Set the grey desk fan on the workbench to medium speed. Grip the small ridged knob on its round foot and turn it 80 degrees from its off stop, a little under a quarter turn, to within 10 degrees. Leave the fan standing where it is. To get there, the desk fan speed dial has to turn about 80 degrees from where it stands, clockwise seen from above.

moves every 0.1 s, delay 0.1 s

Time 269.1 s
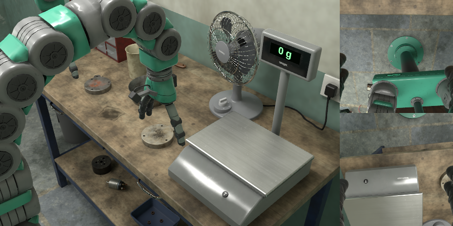C536 R493655450500600500438500578126t500425646i512574647m488574647e443579411 L419642510500600500562500422126t500575645i512426647m488426647e363575482

hold
R503502507501500500500t500506500i500494500m500494500
R506504517503499499500t500512500i500489500m500489500
R511507531506498498500t500511500i500489500m500489500
R515510541508497497500t500509499i500490499m500490499
R517513548509496496500t500507500i500489500m500489500
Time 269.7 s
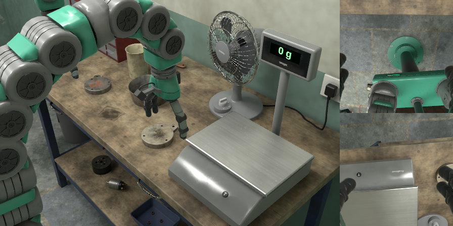C536 R498658461502600506436497577106t500438646i512561647m488561647e448581416 L419643510500600500562500422126t500575645i512426647m488426647e364575481

R517515549510496496500t500506500i500489500m500489500
R517516549510497495500t500506500i500488500m500488500
R516516548510497495500t500506500i500489500m500489500
R516516549510496495500t500507500i500489500m500489500
R517518548510496495500t500508500i500495500m500495500
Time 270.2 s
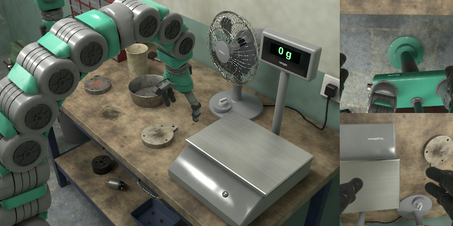C536 R508665486509597522430490571079t500447646i512544647m488544647e457587427 L419643510500600500562500422126t500575645i512426647m488426647e364575481

R517520548510497495500t500509500i500495500m500495500
R517520548511497495500t500509500i500496500m500496500
R517520547511497495500t500498500i500499500m500499500
R518521547510497495500t500507499i500491499m500491499
R518522546510497495500t500502500i500499500m500499500
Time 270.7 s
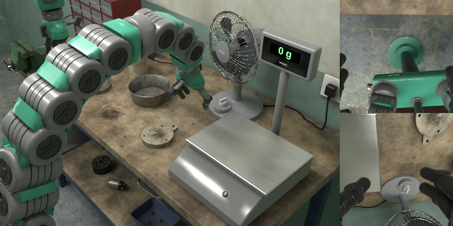C536 R518674507514592535426486566067t500455646i512539647m488539647e465594436 L419643510500600500562500422126t500575645i512426647m488426647e364575481

R518523546510497494500t500504500
R518524545510497494500t500502500
R518525545510497494500
R520524544511497494500
R520527543510497494500
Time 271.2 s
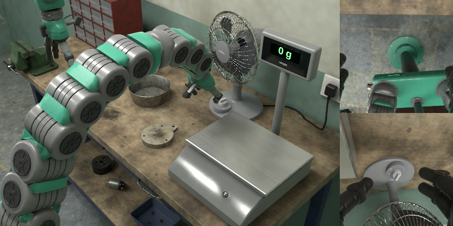C536 R530687533520584551421483559061t500460646i512538647m488538647e478609451 L419643510500600500562500422126t500575645i512426647m488426647e364575481

R519526539510497494500
R517525535509498494500
R514522527507499495500
R511517520506499496500
R506512512504499497500
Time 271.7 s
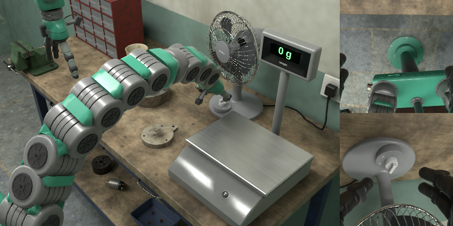C536 R538698548524576561418483554060t500460646i512538647m488538647e484621459 L419643510500600500562500422126t500575645i512426647m488426647e364575481

R502506505
hold
hold
R501502501i500499500m500499500
R504506505501499500500t500505500i500495500m500495500
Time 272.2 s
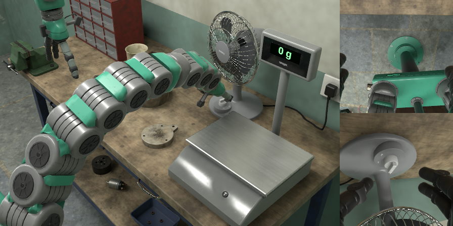C536 R540700550525574563417483553060t500460646i512538647m488538647e486625460 L419643510500600500562500422126t500575645i512426647m488426647e364575481

R507512509502497500500
R510515512504496499500t500505500i500495500m500495500
R512516513505495498500t500505500i500496500m500496500
R512517514505495498500t500507499i500495499m500495499
R510519514504496499500t500502500i500498500m500498500
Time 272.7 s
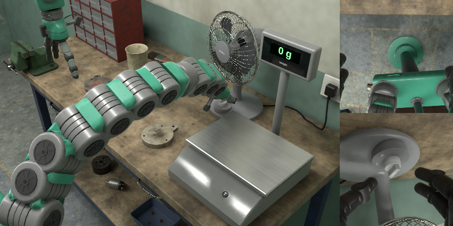C536 R545707556521570568413482545046t500468645i512531647m488531647e492636463 L419643510500600500562500422126t500575645i512426647m488426647e364575481

R508516512503497499500t500505499i500495499m500495499
R505511510503497499500t500499500i500500501m500500501
R502510507502498499500i500501500m500501500
R501507505502499499500
Ri500501500
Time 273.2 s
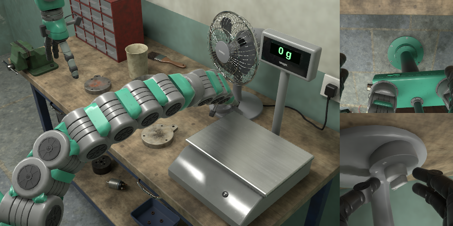C536 R547713561519567572411481541044t500469645i512530647m488530647e494645467 L419643510500600500562500422126t500575645i512426647m488426647e364575481

hold
R500499501
hold
R500500500
hold
Rt500505500i500494500m500495500
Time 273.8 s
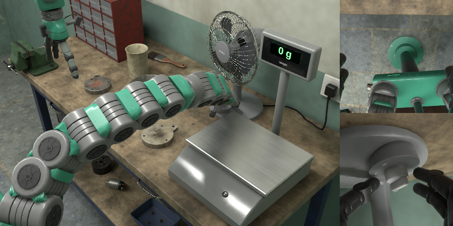C536 R548714561519566572411481541044t500469645i512530647m488530647e494645467 L419643510500600500562500422126t500575645i512426647m488426647e364575481

Rt500510500i500489500m500489500
Rt500511500i500488500m500488500
Rt500502500i500499500m500499500
Rt500502499i500497498m500499499
Rt500508497i500492497m500495498
Rt500515494i500486495m500488496
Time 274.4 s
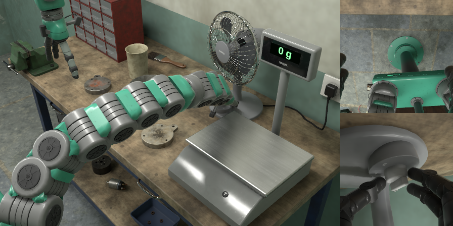C536 R547714561519566572411481541027t500478645i512523646m488521646e494645467 L419643510500600500562500422126t500575645i512426647m488426647e364575481

Rt500511496i500489496m500492497
R500500500500502500500t500512496i500486496m500493498
R499499500500507500500t500512496i500484496m500496499
R498499500500513500500t500513495i500483495m500495499
R498500500500517500500t500514495i500482495
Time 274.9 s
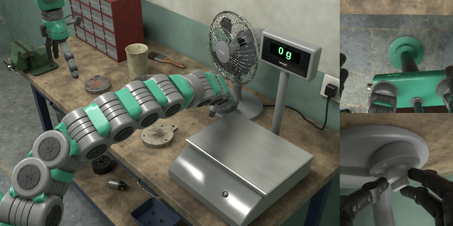C536 R548713561524566571413481546018t500482644i512522647m488511643e492642467 L419643510500600500562500422126t500575645i512426647m488426647e364575481

R499500500499518500500t500515494m500496499
R499500500499517500500
R499499501500516500500
R499499501500516500500
R499499501500515500500e474500518
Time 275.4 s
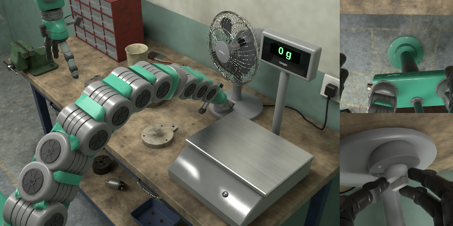C536 R547713561544566561431481570017t500482644i512522647m488511643e481636476 L419643510500600500562500422126t500575645i512426647m488426647e364575481

R499500501500516500500e475504517
R499500502500517500500
R499500501500518500500
R499500501500519500500
R499500502500520500500
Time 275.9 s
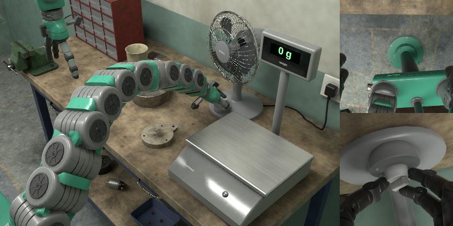C536 R547713561559567545454482587017t500482644i512522647m488511643e470641485 L419643510500600500562500422126t500575645i512426647m488426647e364575481

R499501502500520500500t500511496i500483495m500498500e492518514
R499501502501519500500t500513495i500482494m500497499e497519515
R500501502501519500500t500515494m500496498
R500501502500520499500
R500501502500520499500
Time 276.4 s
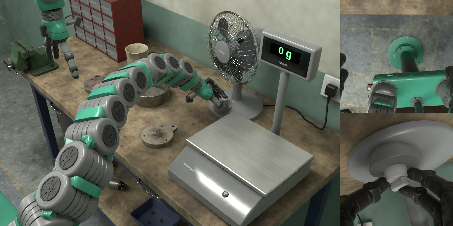C536 R547713561571567523486481597017t500482644i512521647m488510643e469652492 L419643510500600500562500422126t500575645i512426647m488426647e364575481

R501500502500520500500e503529525
R501500502500520500500e498526531
R500500503500519499500e493529535
R501500502500516499500e492535532
R501501501500512499500m500498500
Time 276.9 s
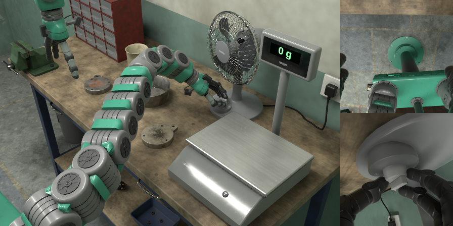C536 R546713561575567498520481596017t500481645i512520647m488510643e468666506 L419643510500600500562500422126t500575645i512426647m488426647e364575481

R502502500500507499500
hold
hold
hold
hold
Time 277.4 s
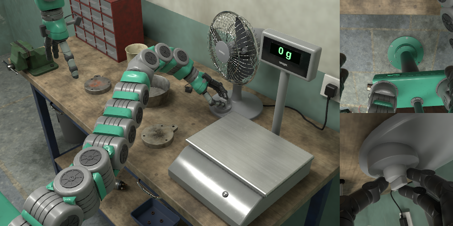C536 R546713561574566492528481594017t500481645i512520647m488510643e467672510 L419643511500600500562500422126t500575645i512426647m488426647e364575481

hold
R501501500
hold
hold
Rt500514495i500485495m500499500
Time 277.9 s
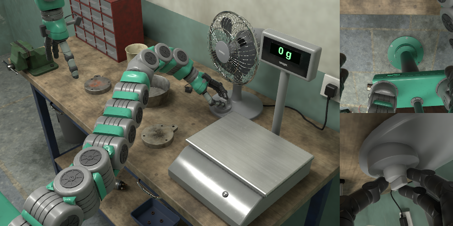C536 R546713561575566491528481594017t500481645i512520647m488510643e467672510 L419643510500600500562500422126t500575645i512426647m488426647e364575481

Rt500516494i500483494m500498499
Rt500514495i500486495
Rt500506498i500494498m500499499
Rt500499500i500501500m500501500
Rt500499500
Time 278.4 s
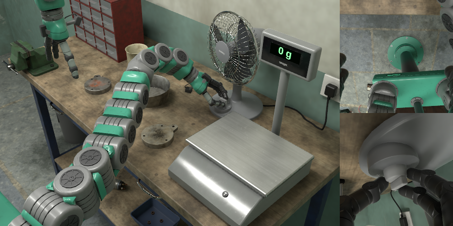C536 R546713561575566491528481594018t500481645i512521647m488510643e467672511 L419643510500600500562500422126t500575645i512426647m488426647e364575481

Rt500498500i500501500m500502500
Rt500498500i500502500m500503500
Rt500496500i500504500m500506501
Rt500490500i500509500m500515502
Rt500492500i500506499m500515502
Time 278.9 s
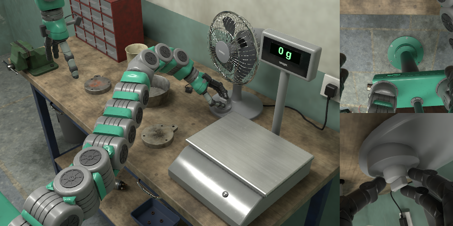C536 R547714561575566491528481594027t500476645i512525647m488515644e467673511 L419643510500600500562500422126t500575645i512426647m488426647e364575481

Rm500512502
Ri500501500
Rm500503501
hold
R497495500500498500500
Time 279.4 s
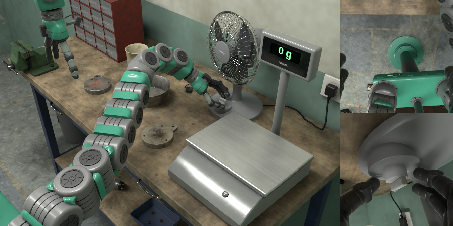C536 R547714561575566491528481594043t500469645i512530647m488529646e467673511 L419643510500600500562500422126t500575645i512426647m488426647e364575481

R491490499500496500500m500501500
R484483498500493501500
R478479495500491501500e493463475
R476477491500491501500
R476481489500491501500e488467471
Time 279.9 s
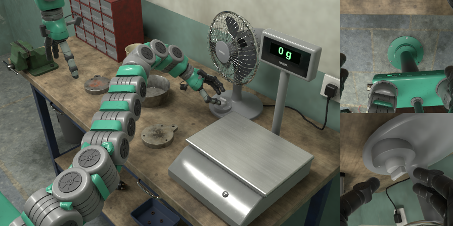C536 R540706560575566499517481597044t500469645i512530647m488530646e464657500 L419643511500600500562500422126t500575645i512426647m488426647e364575482

R477483489500491501500e486471473
R478486487499492501500e483473475
R478486489500492501500
R479488488499493501500
R481487488500493501500
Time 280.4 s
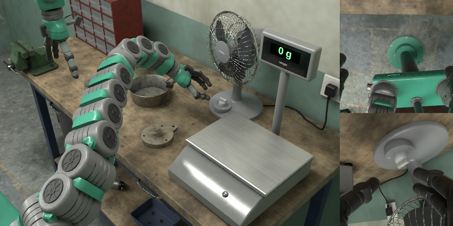C536 R528699555574566511503481598044t500469645i512530647m488530646e452642488 L419642510500600500562500422126t500575645i512426647m488426647e364575482

R480488488499493501500e473481483
R484488491500495500500
R491494496500497500500
hold
hold
